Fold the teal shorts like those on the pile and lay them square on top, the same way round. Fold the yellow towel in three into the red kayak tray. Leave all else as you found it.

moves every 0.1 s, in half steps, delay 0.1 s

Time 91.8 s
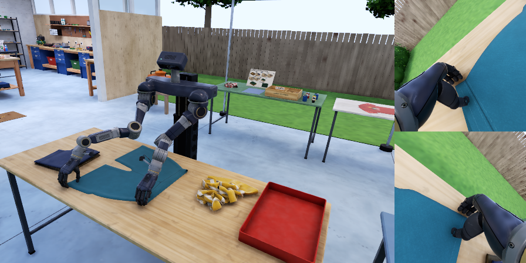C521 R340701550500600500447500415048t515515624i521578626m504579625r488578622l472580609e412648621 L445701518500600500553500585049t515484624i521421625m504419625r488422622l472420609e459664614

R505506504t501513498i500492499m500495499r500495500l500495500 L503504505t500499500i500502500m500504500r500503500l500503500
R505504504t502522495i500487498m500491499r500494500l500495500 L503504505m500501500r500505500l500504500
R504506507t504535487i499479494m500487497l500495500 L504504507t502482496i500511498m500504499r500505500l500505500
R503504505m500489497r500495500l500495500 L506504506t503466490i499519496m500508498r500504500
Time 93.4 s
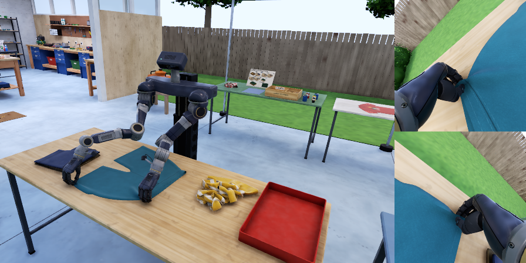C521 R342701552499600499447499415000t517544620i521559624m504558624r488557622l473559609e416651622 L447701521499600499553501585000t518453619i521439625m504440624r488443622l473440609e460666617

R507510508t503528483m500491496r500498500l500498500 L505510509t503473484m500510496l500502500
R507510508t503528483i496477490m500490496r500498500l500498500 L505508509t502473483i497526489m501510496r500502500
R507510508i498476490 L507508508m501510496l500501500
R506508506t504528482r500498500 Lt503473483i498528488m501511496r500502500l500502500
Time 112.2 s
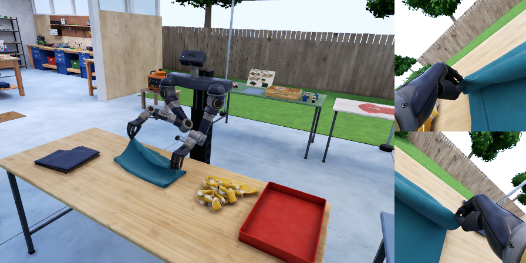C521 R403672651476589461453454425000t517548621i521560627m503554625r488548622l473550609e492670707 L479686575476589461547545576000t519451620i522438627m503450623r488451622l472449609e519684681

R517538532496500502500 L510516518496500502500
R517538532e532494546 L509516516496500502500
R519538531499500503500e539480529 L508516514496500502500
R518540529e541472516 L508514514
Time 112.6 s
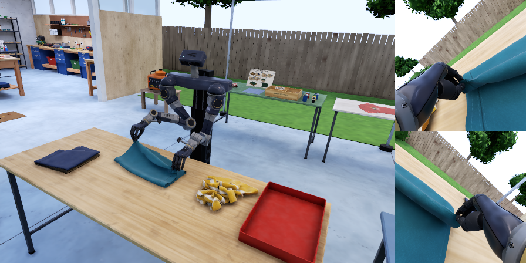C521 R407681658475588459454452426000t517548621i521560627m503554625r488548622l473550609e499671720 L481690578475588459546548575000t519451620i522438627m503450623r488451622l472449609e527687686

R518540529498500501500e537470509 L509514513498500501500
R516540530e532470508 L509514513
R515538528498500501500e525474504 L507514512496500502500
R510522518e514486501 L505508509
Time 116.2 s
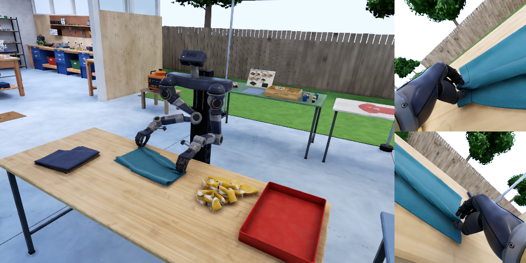C521 R414697669474587458454450426014t515532625i521561625m504562625r488562622l472564609e512658720 L487697587474586457545550574016t515467624i521438624m504435625r488438622l473436609e551688691

Li500499501m500501501
hold
Lm501502500
Lm501502499
Rt500497500i500503500m500503500r500502500l500503500 Lt500503500i500498500m500499499r500497500l500497500
hold
Rm500502500r500502500 Li500497501l500498500
hold
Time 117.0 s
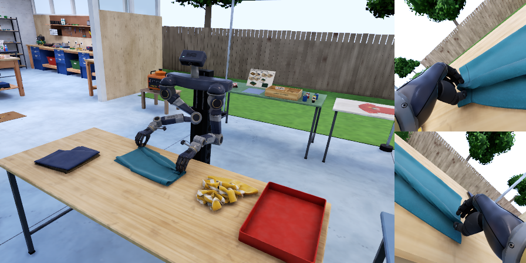C521 R414697669474587458454450426019t515530625i521564625m504564625r488564622l472567609e512658720 L487697587474586457545550574020t515470624i521435625m504435625r488435622l473433609e551688691

Rt500497500i500503501m500502500r500503500l500503500 Lt500503500i500498500m500498500r500497500l500498500
Ri500503500
Ri500502500m500502500l500502500 Ll500498500
hold
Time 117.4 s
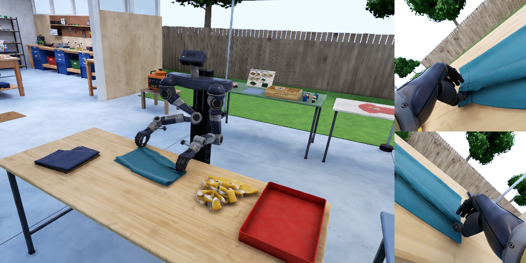C521 R414697669474587458454450426025t515527625i521567625m504567625r488567622l472570609e512658720 L487697587474586457545550574026t514474624i521433625m504433625r488432622l472431609e551688691

Rt500497500i500503500m500503500r500503500l500503500 Lt501503500i500497500m500497500r500497500l500497500
hold
Ri500502500 Lt500502500i500498500
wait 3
R499474498507500496500t500498500i500502500m500502500r500502500l500502500e497478454 L499472498509500495500t500502500i500498500m500498500r500498500l500497500
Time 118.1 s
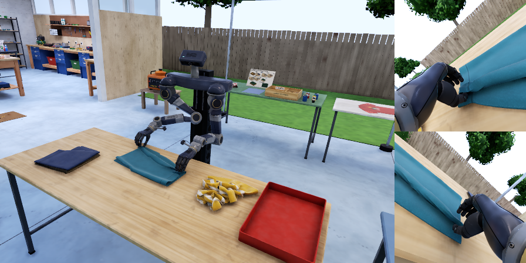C521 R414697669474587458454450426031t515524625i521570625m504570625r488570622l472573609e512658720 L487697587474586457545550574031t515476624i521430625m504430625r488429622l472428609e551688691

R499452494516500491500t500496500i500504500m500504500r500504500l500503500e494462426 L497450495518502490500t500504500i500496500m500496500r500496500l500495500
R495462491518500488500t500496500i500504500m500505500r500504500l500504500e487472434 L492462498518504488500t500505500i500496500m500496500r500496500
R498484488518500488500i500503500m500503500 L490484503517506486500i500497500m500497500r500497500l500497500e407486480
R504494482517500489500t500495500i500504500m500504500r500504500l500505500 L487494509517506486500t500505500i500496500m500496500r500496500l500496500
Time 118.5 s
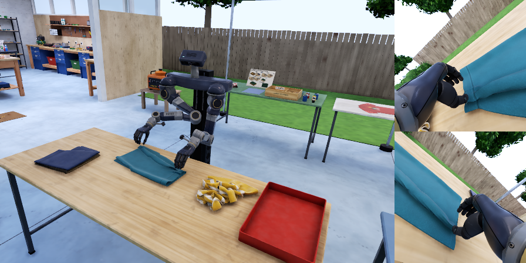C521 R414690667480592468451462421039t515520625i521574625m504574625r488574622l472576609e510653709 L486690586479592468550538578039t515480624i521426625m504426625r488425622l472423609e534688688

R509496475517500489500t500497500l500503500 L482496517516508487500i500496500
R514498467517500489500t500494500i500505500m500505500r500506500l500505500 L473498522516508487500t500505500i500495500m500495500r500495500l500495500
R517500461518500490500t500497500i500503500m500503500r500503500l500503500 L470498524517508486500
R519500460518500490500t500494500i500506500m500506500r500506500l500506500 L464498526518508488500t500505500i500495500m500494500r500495500l500495500
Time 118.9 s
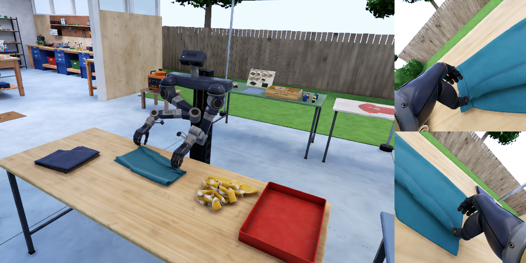C521 R416690661488597480448477418048t515515625i521579625m504579626r488579622l472581609e509646700 L481690590488597481558523578049t515485624i521421625m504421625r488421622l472418609e520685685

R521498459517500489500t500497500i500503500m500503500r500503500l500503500 L462498530517508489500i500497500m500497500l500497500
R523498460518500488500t501494500i500506500m500506500r500506500l501503500 L463498532516508487500t500506500i500494500m500494500r500494500l501496500
R523498462519500489500t501497500i500503500m500503500r500503500l501502500 L463498532516510487500t500503500i500497500m500497500r500497500l500497500e476488481
R523500467518500490500t500493500i500506500m500506500r500506500l500506499 L466498530516510487500t500506500i500494500m500494500r500494500l500495499e486490474
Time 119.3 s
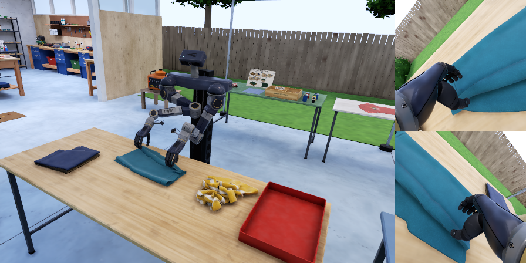C521 R421690652497600494447493415059t515510625i521584625m504584626r488585622l472586609e509633693 L473690597496600494564507576060t514491624i521416625m504415625r488415622l473413609e512681682

R521500472516500491500t500496500i500503500m500503500r500503500l500504500 L472500529516508487500t501503500i500497500m500497500r500497500l500497500e488490474
R520504482514498492500t500495500i500505500m500505500r500505500l500504499 L478504526513506491500t501505500i500495500m500496500r500495500l500496499e490492485
R520512491510498492500 L483512523510504492500
R520532498504500495500 L486532524505502497500m500498500r500498500
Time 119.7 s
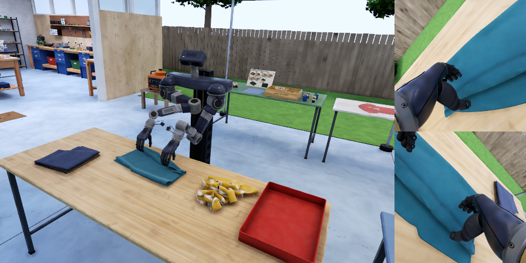C521 R426691647503600506448507415070t515504625i521590625m504589626r488590622l473590609e508624689 L468691603505600505568493573070t515495624i521410626m504411625r488410622l472408608e509679677

R518546504 L489546522t500501500
R513532507 L496532514
R505510504
L501500502
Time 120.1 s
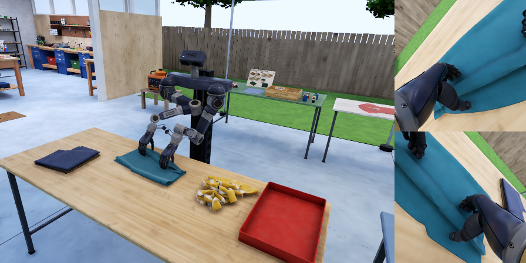C521 R429698647505600507448509415072t515503625i521591625m504591626r488591622l473590609e509628691 L466698606506600507569491572073t515497624i521409626m504410625r488409622l472408608e513682680

hold
hold
Le508504489
Re498492496 L499498503e519508480
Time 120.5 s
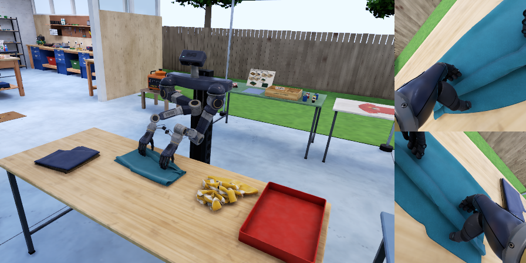C521 R429698647505600507448509415072t515503625i521591625m504591626r488591622l473590609e509628691 L466698606506600507569491572073t515497624i521409626m504410625r488409622l472408608e513682680

Le524508478
Le523506480
R501500502 Le522504479
Le522504479
